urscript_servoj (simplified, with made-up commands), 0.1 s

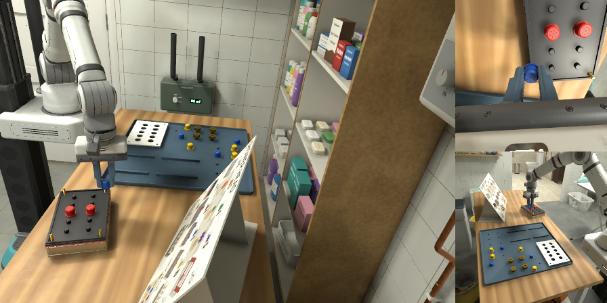R joints 58 39 86 0 55 18, 382 -513 101, 0 0 -100, -97 -25 0, 19. Torso joints 485. Base. Camera 643 -1196 614, 4 86 -50, 99 1 10
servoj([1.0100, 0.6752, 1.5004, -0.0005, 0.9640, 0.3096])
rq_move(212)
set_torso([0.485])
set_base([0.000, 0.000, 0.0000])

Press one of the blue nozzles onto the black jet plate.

servoj([1.0655, 0.6875, 1.4964, -0.0059, 0.9556, 0.2574])
rq_move(233)
